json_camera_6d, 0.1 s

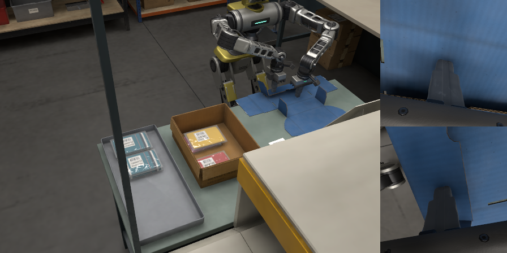R 445 -197 1993, 2 78 63, 41 57 -72, 0. L 571 -170 1986, -3 71 70, -92 26 -30, 0. Base. Camera 1200, 0 -75 -66
{"right": {"position": [0.445, -0.197, 1.993], "rotation": [0.913, -0.273, 0.304, 0.408, 0.566, -0.717], "gripper": 0.000}, "left": {"position": [0.571, -0.170, 1.986], "rotation": [0.397, 0.656, -0.642, -0.917, 0.260, -0.302], "gripper": 0.000}, "base": [0.000, 0.000, 0.000]}

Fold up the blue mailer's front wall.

{"right": {"position": [0.442, -0.203, 1.993], "rotation": [0.916, -0.264, 0.302, 0.400, 0.556, -0.728], "gripper": 0.000}, "left": {"position": [0.570, -0.166, 1.993], "rotation": [0.394, 0.669, -0.631, -0.918, 0.260, -0.298], "gripper": 0.000}, "base": [0.000, 0.000, 0.000]}
